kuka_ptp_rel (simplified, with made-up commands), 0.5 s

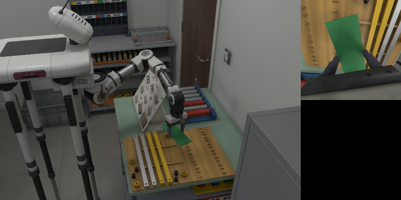R joints -31 108 97 114 -104 -76 -9, 647 -193 141, -1 0 -100, -95 -32 1, 74. Torso joints 674. Base. Camera 293 -1411 1169, 15 83 -54, 98 -18 -2

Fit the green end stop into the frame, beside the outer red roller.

PTP_REL {A1 -9.12, A2 0.67, A3 1.00, A4 -7.89, A5 -1.97, A6 -1.17, A7 -3.12}
GRIP(64.1)
SET_torso({t1 -1.6})
